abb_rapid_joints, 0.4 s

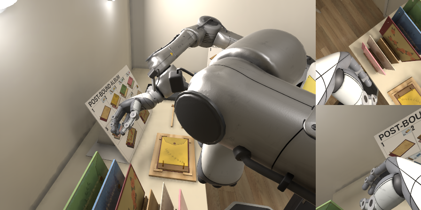R joints 102 41 -92 89 -118 37 -33, 710 101 1035, 20 85 -49, 86 -39 -33, 16, tips 16 34 134, 25 67 135, 6 66 135, -10 44 70. L joints 103 92 -87 110 -58 85 -50, 477 251 1125, 2 -76 -65, 2 -65 76, 10, tips 15 -31 134, 17 -69 135, 7 -47 80, -11 -43 71. Torso joints 649. Base. Camera 539 546 1411, 11 -85 -52, -99 -14 4
T_ROB_R: MoveAbsJ [101.9,40.8,-92.1,89.4,-117.6,37.0,-33.1], vmax, fine, tool0;
T_ROB_R: g_MoveTo 15.9;
T_ROB_R: Set_thumb [15.9,34.3,133.9];
T_ROB_R: Set_index [25.4,67.0,135.2];
T_ROB_R: Set_middle [6.5,65.6,135.1];
T_ROB_R: Set_ring [-10.5,43.8,70.2];
T_ROB_L: MoveAbsJ [103.2,92.0,-86.8,110.1,-57.7,84.8,-50.0], vmax, fine, tool0;
T_ROB_L: g_MoveTo 10.5;
T_ROB_L: Set_thumb [15.4,-31.4,134.2];
T_ROB_L: Set_index [16.6,-68.9,135.4];
T_ROB_L: Set_middle [6.6,-47.3,80.4];
T_ROB_L: Set_ring [-10.7,-42.9,71.1];
Set_torso [649.1];
Set_base [0.0,0.0,0.0];

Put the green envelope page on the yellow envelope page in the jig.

T_ROB_R: MoveAbsJ [100.3,33.0,-92.2,79.6,-118.2,28.8,-37.3], vmax, fine, tool0;
T_ROB_R: g_MoveTo 17.0;
T_ROB_R: Set_thumb [15.6,33.5,134.2];
T_ROB_R: Set_index [25.5,66.3,135.3];
T_ROB_R: Set_middle [6.9,67.2,135.5];
T_ROB_R: Set_ring [-10.5,42.8,71.2];
T_ROB_L: MoveAbsJ [103.4,92.0,-86.7,110.1,-57.6,85.0,-49.9], vmax, fine, tool0;
T_ROB_L: g_MoveTo 10.6;
T_ROB_L: Set_thumb [15.3,-31.3,134.2];
T_ROB_L: Set_index [16.5,-70.0,134.9];
T_ROB_L: Set_middle [6.5,-47.1,80.6];
T_ROB_L: Set_ring [-10.7,-42.9,71.2];
Set_torso [647.8];
